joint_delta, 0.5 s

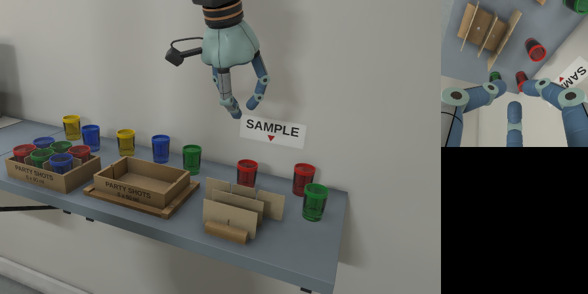R joints 34 16 112 9 26 -30, 428 -289 231, 28 -18 -94, 94 -15 31, 22, tips 0 -19 147, 16 10 146, -16 10 146. Torso joints 284. Base. Camera -172 -366 405, 91 16 -39, 20 -98 5

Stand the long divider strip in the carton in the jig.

R498495484515507493501t500500500i500500500m500500500 T458 B500500500
